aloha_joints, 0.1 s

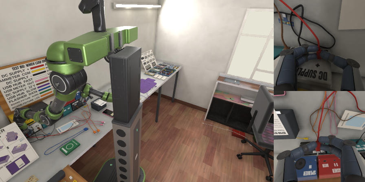R joints -14 -12 123 -43 -108 -75, 418 -221 955, 29 0 -96, 16 99 5, 4, tips 0 -14 128, 12 7 131, -12 7 131. L joints -4 32 50 -29 -69 -97, 676 197 839, 3 -20 -98, 37 91 -18, 3, tips 0 10 127, 12 -11 131, -12 -11 132. Torso joints 717. Base. Camera -410 699 1757, 28 -82 -50, -94 -33 2
[-0.078, 0.553, 0.869, -0.505, -1.209, -1.701, 0.03, 0.000, 0.010, 0.127, 0.012, -0.011, 0.131, -0.012, -0.011, 0.132, -0.244, -0.215, 2.155, -0.746, -1.885, -1.311, 0.03, 0.000, -0.014, 0.128, 0.012, 0.007, 0.131, -0.012, 0.007, 0.131, 0.717, 0.000, 0.000, 0.000]

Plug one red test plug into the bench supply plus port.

[-0.077, 0.546, 0.881, -0.503, -1.208, -1.702, 0.10, 0.000, 0.017, 0.129, 0.012, -0.016, 0.130, -0.012, -0.016, 0.130, -0.244, -0.215, 2.154, -0.746, -1.884, -1.311, 0.00, 0.000, -0.008, 0.125, 0.012, 0.001, 0.128, -0.012, 0.000, 0.127, 0.717, 0.000, 0.000, -0.001]
